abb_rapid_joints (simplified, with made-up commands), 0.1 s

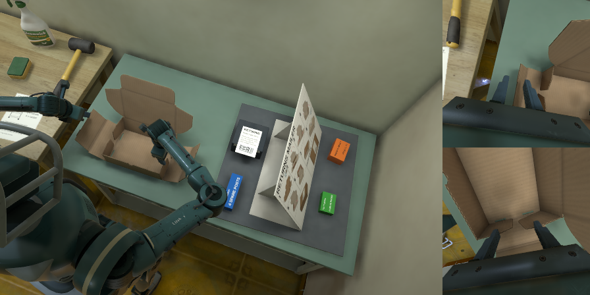R joints 74 23 -88 93 72 -85 -30, 465 -55 92, 6 1 -100, 98 18 6, 72. L joints 67 74 -78 132 53 -78 72, 415 296 154, 43 9 -90, 19 -98 0, 31. Torso joints 435. Base. Camera 82 -461 1262, 40 18 -90, 51 -86 5
T_ROB_R: MoveAbsJ [74.1,22.9,-88.1,92.8,71.9,-84.9,-30.2], v10, fine, tool0;
T_ROB_R: g_MoveTo 71.6;
T_ROB_L: MoveAbsJ [66.6,73.6,-78.1,131.7,53.2,-77.7,72.2], v10, fine, tool0;
T_ROB_L: g_MoveTo 30.8;
Set_torso [435.1];
Set_base [0.0,0.0,0.0];

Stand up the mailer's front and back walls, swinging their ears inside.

T_ROB_R: MoveAbsJ [73.3,22.1,-88.3,90.8,73.2,-85.3,-31.3], v80, fine, tool0;
T_ROB_R: g_MoveTo 59.0;
T_ROB_L: MoveAbsJ [62.7,78.4,-79.5,129.8,50.6,-70.6,69.2], v300, fine, tool0;
Set_base [-0.1,0.0,0.0];
